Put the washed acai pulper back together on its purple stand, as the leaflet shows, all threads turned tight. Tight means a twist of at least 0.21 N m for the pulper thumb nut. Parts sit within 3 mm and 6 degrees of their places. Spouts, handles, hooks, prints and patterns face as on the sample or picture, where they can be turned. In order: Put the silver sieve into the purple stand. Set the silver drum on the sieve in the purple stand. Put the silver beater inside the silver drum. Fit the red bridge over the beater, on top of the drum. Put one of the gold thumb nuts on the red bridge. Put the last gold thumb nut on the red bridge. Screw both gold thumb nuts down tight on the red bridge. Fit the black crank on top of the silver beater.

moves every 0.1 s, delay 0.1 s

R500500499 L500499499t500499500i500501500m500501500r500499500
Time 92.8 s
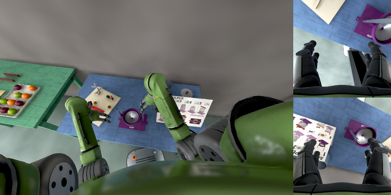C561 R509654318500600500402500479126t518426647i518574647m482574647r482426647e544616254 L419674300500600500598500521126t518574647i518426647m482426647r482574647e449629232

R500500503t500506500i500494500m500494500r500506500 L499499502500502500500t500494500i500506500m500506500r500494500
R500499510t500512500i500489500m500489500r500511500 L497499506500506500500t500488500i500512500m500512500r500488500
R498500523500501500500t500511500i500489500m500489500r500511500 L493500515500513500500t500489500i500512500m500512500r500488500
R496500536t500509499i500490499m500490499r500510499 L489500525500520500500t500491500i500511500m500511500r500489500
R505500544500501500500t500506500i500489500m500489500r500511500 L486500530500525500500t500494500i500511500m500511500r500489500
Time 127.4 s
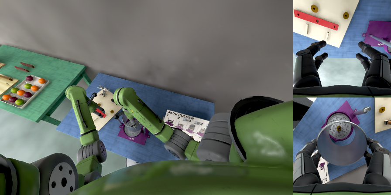C561 R476659300500600501446500584118t519433647i518566647m482566647r482434647e535624258 L410676318500600500595500469081t518548647i518452647m482452647r482548647e441633250

R497497492500501500500
hold
R501496499
hold
Rt499525503i501460502m501461502r501540502
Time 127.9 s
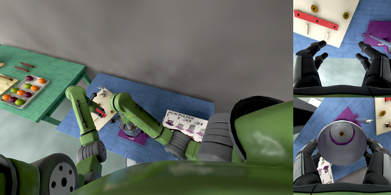C561 R474659296500600500447500585118t519433647i518566647m482566647r482434647e535624257 L410676318500600500595500469081t518548647i518452647m482452647r482548647e441633249

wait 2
R502496498i501460502m501461502r501540502
Ri501460502m501461502r501540502
Ri501460502m501461502r501540502
R501496499i501460502m501461502r501540502
Ri501460502m501461502r501540502e505484497
Ri501460502m501461502r501540502
R501497499i501460502m501461502r501540502
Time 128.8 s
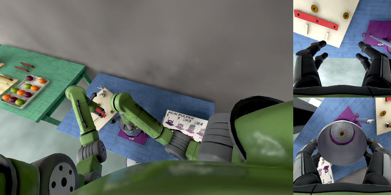C561 R475659296500600500447500585118t519433647i518566647m482566647r482434647e536624257 L410676318500600500595500469081t518548647i518452647m482452647r482548647e441633249

R501499500i501460502m501461502r501540502
R500500500i501460502m501461502r501540502
R500500500i501460502m501461502r501540502e500499500
R500500499t499525503i501460502m501461502r501540502e501498500
R501501499499500500500i501460502m501461502r501540502e501499500
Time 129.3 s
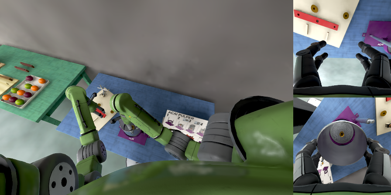C561 R474662296500600500447500585118t519433647i518566647m482566647r482434647e536625257 L410676318500600500595500469081t518548647i518452647m482452647r482548647e441633249

R501501499i502460502m502461502r501540502e501499500
R501500499i502460502m502461502r502540502e502499499
R501501498i502460502m502461502r502539502e502499499
R501501499i502460502m502461502r502539502e502500499
R501501499i502460502m502461502r502539502e501501499
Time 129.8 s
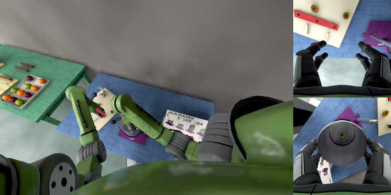C561 R475664296500600499447501585118t519433647i518566647m482566647r482434647e536626257 L410676318500600500595500469081t518548647i518452647m482452647r482548647e441633249

R501500499i502460502m502461502r502540502e501501500
R501500499i502460502m502461502r502539502e501501500
R500501499i502460502m502461502r502539502e501499499
R501501499i502460502m502461502r502539502e501502500 Le500499501
R501501498i502460502m502461502r502539502e501501499
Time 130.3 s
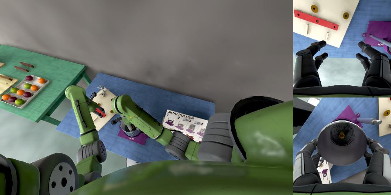C561 R475666296500600499447501585118t519433647i518566647m482566647r482434647e536627257 L410676318500600500595500469081t518548647i518452647m482452647r482548647e441633249

R501501499i502460502m502461502r502539502
R501500499i502460502m502461502r502539502
R501500499i502460502m502461502r502539502
R500501499i502460502m502461502r502539502
R500500499i502460502m502461502r502539502
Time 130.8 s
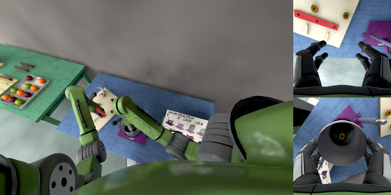C561 R474669297500600499447501585118t519433647i518566647m482566647r482434647e537628257 L410676318500600500595500469081t518548647i518452647m482452647r482548647e441633249

Ri502460502m502461502r502539502
Ri502460502m502461502r502539502
R502498499500500500500t498525503i502460502m502461502r502539502
Ri502459502m502461502r502539502
Ri502459502m502461502r502539502
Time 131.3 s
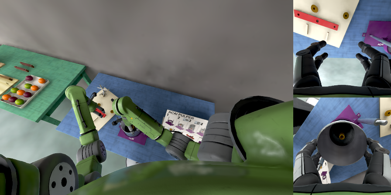C561 R474669297500600500447500585118t518433647i518566647m482566647r482434647e537628257 L410676318500600500595500469081t518548647i518452647m482452647r482548647e441633250

R501496499i502459502m502461502r502539502
Ri502459502m502461502r502539502
Ri502459502m502461502r502539502
Ri502459502m502461502r502539502
R501495499i502459502m502461502r502539502
Ri502459502m502461502r502539502
Ri502459502m502461502r502539502
Ri502459502m502461502r502539502
R500500499t499517503i501471503m501473503r501528503
R500501499t500505501i500492502m500492502r500508502
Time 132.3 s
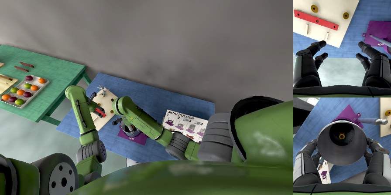C561 R474669297500600500447500585118t518432647i518567647m482566647r482433647e537629257 L410676318500600500595500469081t518548647i518452647m482452647r482548647e441633250

R501501498t500499500i500501500m500501500r500499500
Rt500499500i500501500m500501500r500499500
Rt500498500i500501500m500501500r500498500
Rt500498501i500501501m500501501r500498501
Rt500496500i500503501m500503501r500496501
Ri500503500m500504500r500497500
R502499499i500502500r500498500 L500499500t500496500i500503500m500503500r500497500
